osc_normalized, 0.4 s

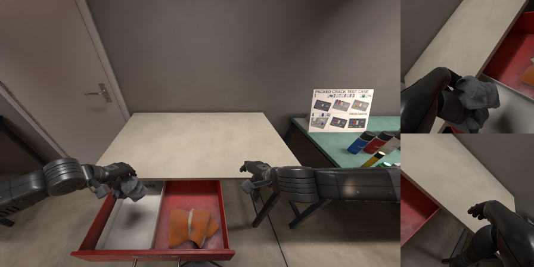R 367 -189 248, 6 1 -100, 99 13 6, 96, tips 15 -13 123, 21 106 124, 4 107 125, -12 107 121, -28 105 102. L 380 278 222, 0 0 -100, -89 45 0, 16, tips 15 -30 124, 21 -61 125, 4 -61 125, -13 -56 122, -28 -58 110. Base. Camera 93 -1 712, 78 -1 -63, -2 -100 0

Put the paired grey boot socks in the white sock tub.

[-0.003, 0.000, 0.001, 0.000, 0.000, 0.000, -1.00, 0.000, 0.000, 0.000, 0.000, 0.000, 0.000, 0.000, 0.000, 0.000, 0.000, 0.000, 0.000, 0.000, 0.000, 0.000, -0.200, 0.046, -0.427, 0.001, 0.003, 0.160, 0.70, 0.000, 0.000, 0.000, 0.000, 0.000, 0.000, 0.000, 0.000, 0.000, 0.000, 0.000, 0.000, 0.000, 0.000, 0.000, 0.000, 0.000, 0.000]
